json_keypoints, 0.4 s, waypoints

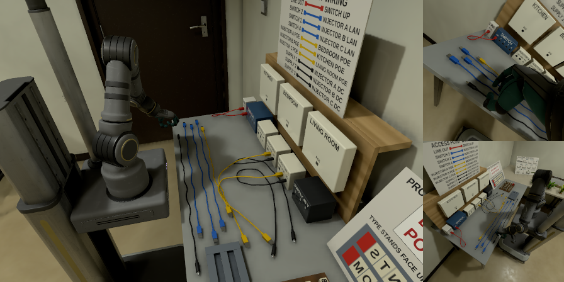R 203 363 836, 0 15 -99, 100 -2 0, 7, tips 14 25 90, 15 54 92, 5 36 62. Base. Camera 259 -663 1455, 10 81 -58, 98 -17 -7
{"arm": {"points": [203.4, 344.2, 954.4, 189.8, 362.8, 835.8, 217.2, 362.4, 835.8], "thumb": [14.3, 25.1, 90.5], "index": [14.8, 54.0, 91.6], "middle": [5.1, 36.4, 62.4]}, "base": [0.0, 0.0, 0.000]}

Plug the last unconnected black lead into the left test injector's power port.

{"arm": {"points": [200.3, 346.4, 951.8, 185.9, 365.4, 833.4, 213.8, 365.7, 833.3], "thumb": [14.2, 24.8, 90.4], "index": [14.7, 53.8, 91.9], "middle": [5.1, 36.9, 62.5]}}
